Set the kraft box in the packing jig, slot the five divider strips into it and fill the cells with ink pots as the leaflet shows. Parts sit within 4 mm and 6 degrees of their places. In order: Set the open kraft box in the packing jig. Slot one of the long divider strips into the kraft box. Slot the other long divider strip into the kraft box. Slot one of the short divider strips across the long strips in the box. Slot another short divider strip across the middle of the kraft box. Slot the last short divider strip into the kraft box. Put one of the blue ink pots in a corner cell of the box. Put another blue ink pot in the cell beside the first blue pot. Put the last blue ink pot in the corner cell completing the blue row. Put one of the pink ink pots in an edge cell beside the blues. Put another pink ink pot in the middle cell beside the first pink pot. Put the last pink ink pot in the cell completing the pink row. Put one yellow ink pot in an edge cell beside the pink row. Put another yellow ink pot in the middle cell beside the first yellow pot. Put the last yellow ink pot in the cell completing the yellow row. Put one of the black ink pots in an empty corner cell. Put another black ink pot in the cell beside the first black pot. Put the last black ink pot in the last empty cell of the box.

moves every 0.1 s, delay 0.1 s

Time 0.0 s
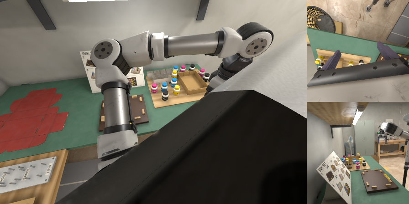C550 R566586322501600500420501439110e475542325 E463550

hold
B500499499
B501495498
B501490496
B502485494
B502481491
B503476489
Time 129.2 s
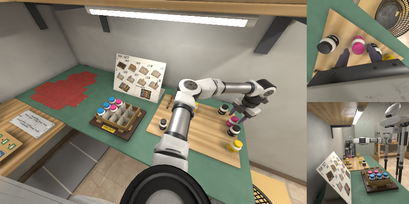C546 R629638346500600500537500407054e539573332 E514546

hold
R500500500500500500477
hold
hold
hold
hold
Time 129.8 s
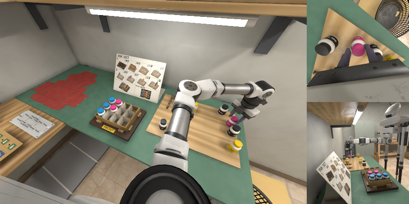C546 R629639346500600500537500407038e539573332 E514546

hold
hold
R500500500500500500495
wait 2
R500487500
R500472500
R498457500
R495449500
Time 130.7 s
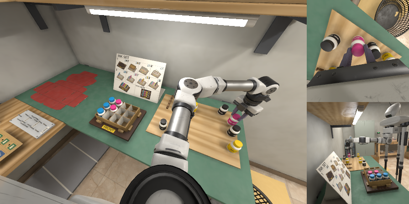C546 R629631346501600500537500407035e539571332 E514546

R485449500
R473455501e475481504
R459468502e461486507
R450482502
R445493502
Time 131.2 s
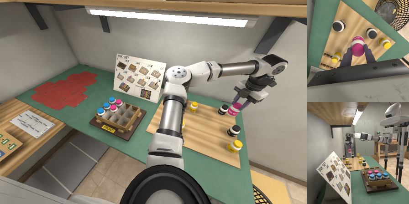C546 R615609347501600501537500407035e528559333 E514546

R444499502
R444501502
R444501502
R444501502
R444501502
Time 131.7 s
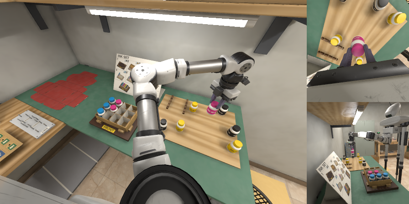C546 R584608348501600501537500407035e498557334 E514546

R444501502
R444501502
R444501502
R445500503e454508478
R445500503
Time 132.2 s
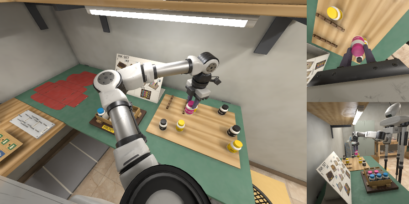C546 R554608349501600500537500407035e469559325 E514546

R444500502
R444500501
R445500502
R445500502
R445500502
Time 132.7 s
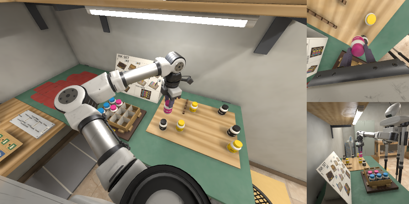C546 R524608351501600501537500407035e447563309 E514546

R445500502e472493461
R445500502e476490461
R444499502e479498464
R444499502
R445500502499500500500
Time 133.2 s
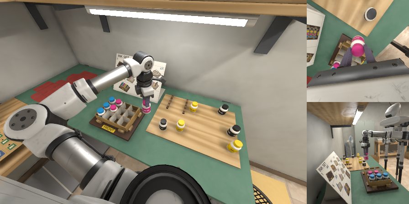C546 R493608352501600501537500407035e432562288 E514546

R445500502
R445500503
R445500502e492494474
R445500502e494488475
R445500502e495494479
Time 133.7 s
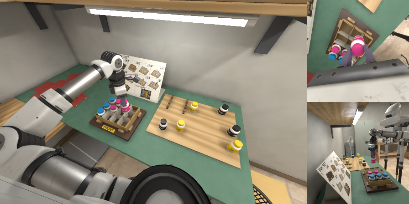C546 R463608353501600500537499407035e425564273 E514546

R446502502e496501485
R449506502500500500500
R462510502
R476513501
R489510500
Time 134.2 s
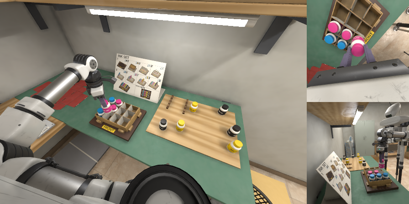C546 R438612354501600500537500407035e423564265 E514546

R497503500
hold
hold
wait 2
R500508500
R500517500
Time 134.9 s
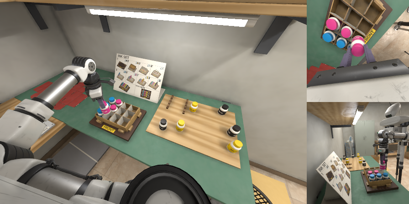C546 R436614354501600500537500407035e423566265 E514546

R500520500
R500518500
R500517500
R501518500
R500521500
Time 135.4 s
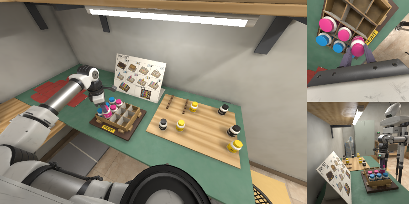C546 R436624354501600500537500407035e422570264 E514546

R500523500
R500522500
R500517500
R500510500
hold
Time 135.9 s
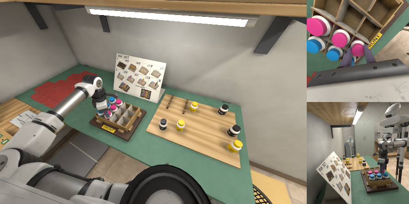C546 R436635354501600500537500407035e422576264 E514546

hold
R500500500
hold
hold
hold
R500500500500500500519
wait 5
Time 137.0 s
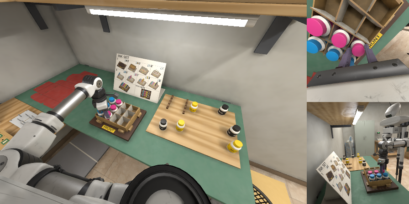C546 R436635354501600500537500407048e421576264 E514546

hold
hold
R500488501
R504475500
R521473497
R539478495
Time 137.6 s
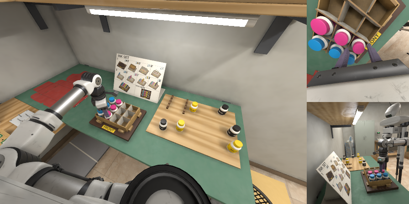C546 R437629354501600500537500407054e422573264 E514546

R550487494
R554495493
R555500493
R555501493500500500500
R555501493
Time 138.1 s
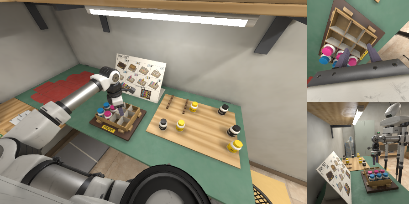C546 R463623351501600500537500407054e423569269 E514546

R556501493
R556501493e511499529
R555501493500500500500e513498531
R555500493e516498534
R555500493
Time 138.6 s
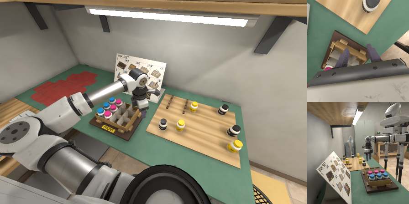C546 R493623347500600500537500407054e428566283 E514546

R556501494
R556501494
R555501493
R555501493
R555503494
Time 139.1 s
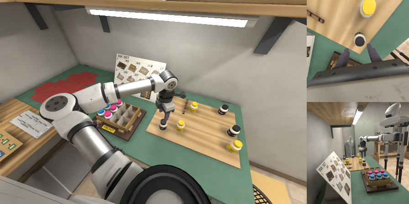C546 R524624343500600500537500407054e442564304 E514546

R552506494
R539511495
R524514497
R511509499
hold
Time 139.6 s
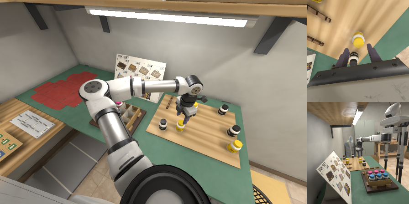C546 R547629340500600500537500407054e459565319 E514546

hold
hold
hold
R499511500
R499520500
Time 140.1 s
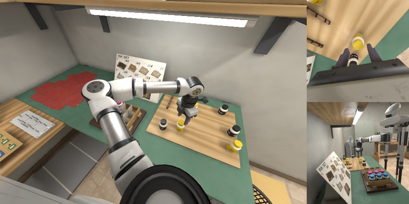C546 R548629340500600500537500407054e459565320 E514546

R500523500
R500520500
R500512499
R500503500
hold
